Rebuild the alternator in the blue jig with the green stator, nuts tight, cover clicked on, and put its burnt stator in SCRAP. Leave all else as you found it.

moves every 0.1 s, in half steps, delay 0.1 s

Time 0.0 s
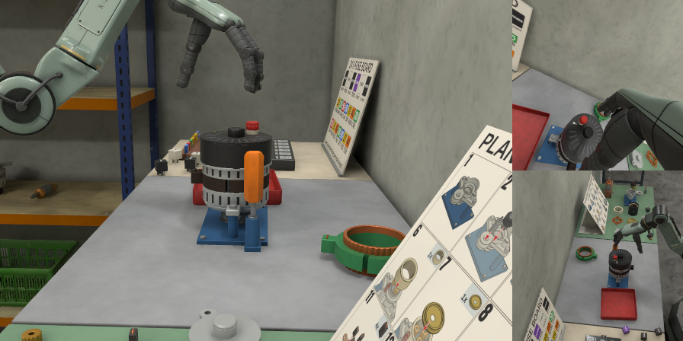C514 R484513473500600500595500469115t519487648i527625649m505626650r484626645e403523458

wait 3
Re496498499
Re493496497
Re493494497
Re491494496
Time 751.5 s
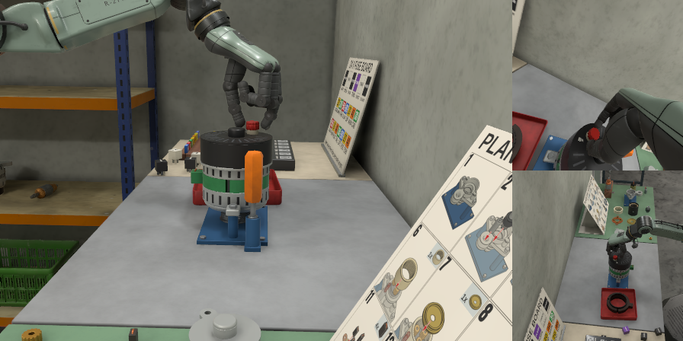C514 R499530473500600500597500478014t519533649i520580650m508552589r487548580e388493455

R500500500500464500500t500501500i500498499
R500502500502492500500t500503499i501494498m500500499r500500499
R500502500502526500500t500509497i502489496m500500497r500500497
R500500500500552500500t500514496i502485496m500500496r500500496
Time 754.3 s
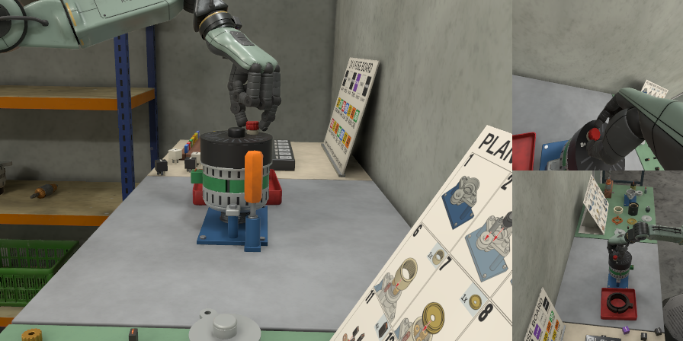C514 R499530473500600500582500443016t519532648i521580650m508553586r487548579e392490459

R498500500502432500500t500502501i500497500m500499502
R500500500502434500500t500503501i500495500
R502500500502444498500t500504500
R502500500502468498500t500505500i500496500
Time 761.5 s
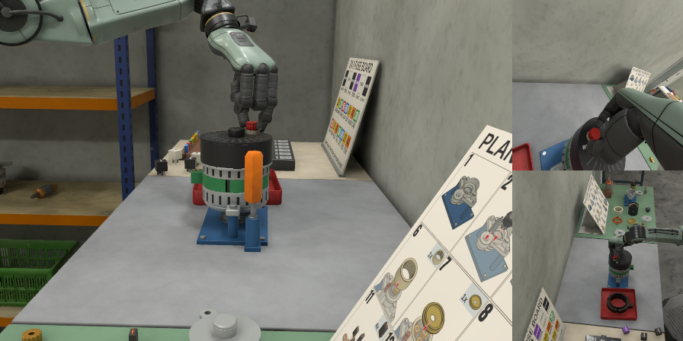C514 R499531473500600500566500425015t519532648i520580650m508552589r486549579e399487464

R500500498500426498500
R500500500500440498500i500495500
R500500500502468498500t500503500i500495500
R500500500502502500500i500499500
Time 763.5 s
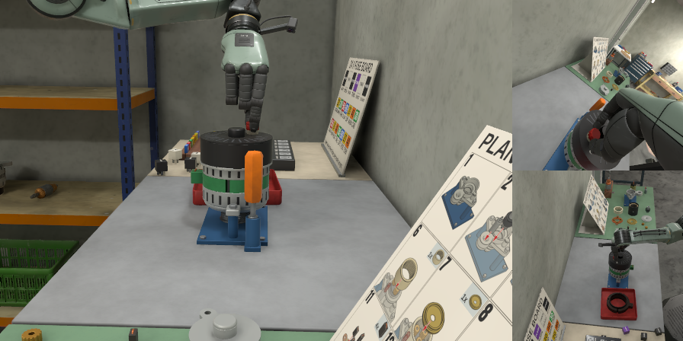C514 R499531473500600500504500400008t515536648i522573650m508553577r486551569e415476471

R498498500500464500500
R498496500500470500500t500499500
R500494500500478500500t500498500i500501500
R500490500500478500500t500497500i500503500
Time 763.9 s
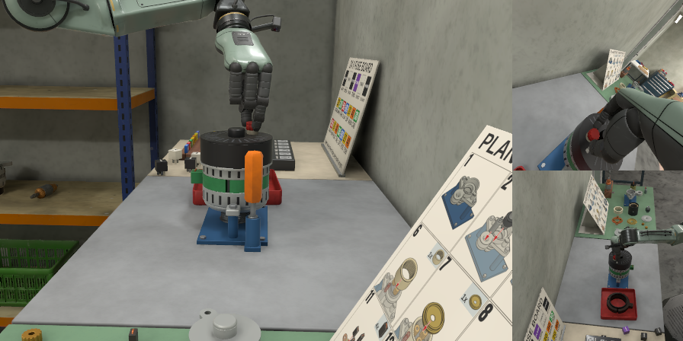C514 R499530473500600500528500404011t514534648i522576650m508553578r486551569e408481469

R500484500500472498500
R500476500500468498500t501500500i499503500m500500503r500499502
R498466500500470500500t503500500m500499507r500498506
R498454500500470500500t504500501m500500507r500498507
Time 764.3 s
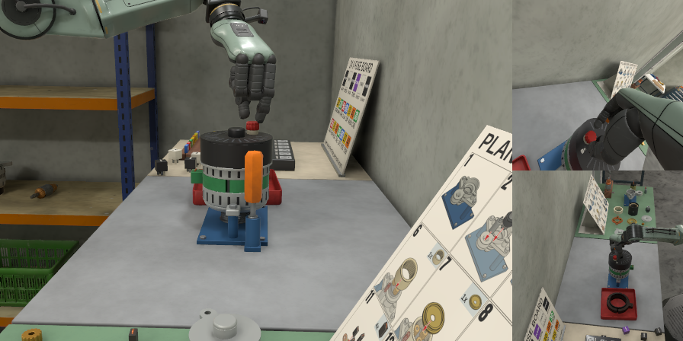C514 R499526473500600500548500413015t515532648i521579650m508553580r486550571e403484466

R500444500500466500500i499501500m500500506r500499506
R500442500500466500500t502500501m500499504r500500504
R500444500500470500500m499500503
R500456500500478500500t501500500m499500503r500500502
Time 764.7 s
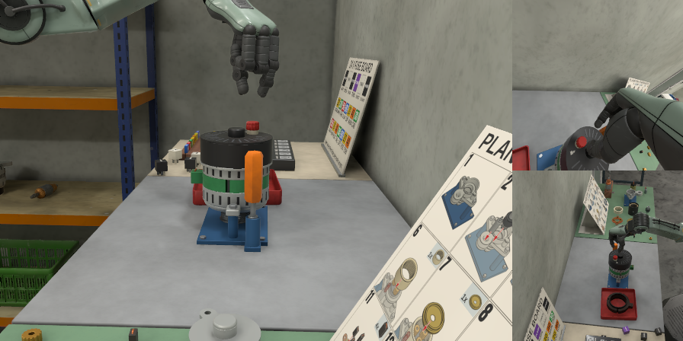C514 R499514473500600500568500427015t518532649i520580650m508552587r486548578e400487464

R500472500502484500500
R502486500
R502496500500498500500
hold
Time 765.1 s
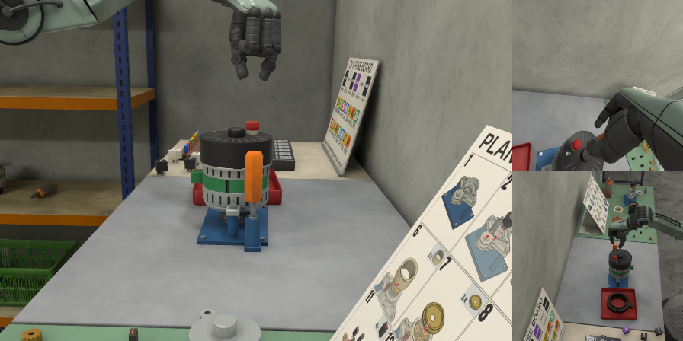C514 R499508473500600500575500434015t519532649i520581650m508552590r486548580e400487463

hold
hold
hold
hold
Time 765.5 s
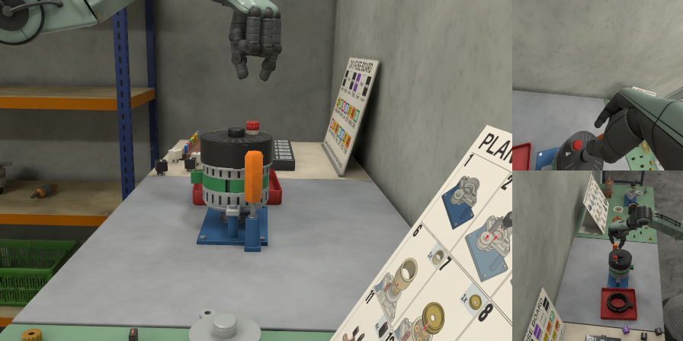C514 R499508473500600500575500434015t519532649i520581650m508552590r486548580e400487463

hold
hold
hold
hold
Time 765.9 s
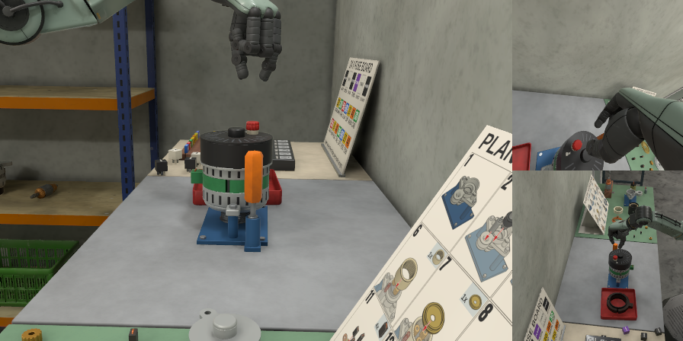C514 R499508473500600500575500434015t519532649i520581650m508552590r486548580e400487463

done
